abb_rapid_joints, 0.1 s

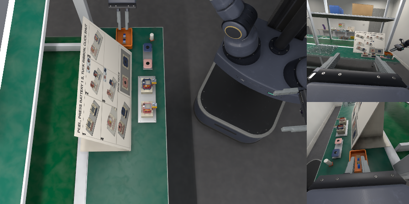R joints 92 28 9 77 43 84 51, 251 -622 64, 72 39 -58, 47 -88 0, 18. L joints -8 -3 -6 139 101 50 35, 378 44 238, 52 -85 -7, -85 -52 -2, 110. Torso joints 345. Base. Camera 827 -190 1134, -30 -15 -94, -46 89 1
T_ROB_R: MoveAbsJ [91.9,28.1,8.7,77.0,43.2,84.5,50.9], vmax, fine, tool0;
T_ROB_R: g_MoveTo 18.0;
T_ROB_L: MoveAbsJ [-7.5,-2.6,-5.6,138.7,101.1,50.1,34.5], vmax, fine, tool0;
T_ROB_L: g_MoveTo 110.0;
Set_torso [344.6];
Set_base [0.0,0.0,0.0];

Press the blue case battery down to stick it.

T_ROB_R: MoveAbsJ [92.0,28.2,8.7,76.9,43.2,84.6,50.7], vmax, fine, tool0;
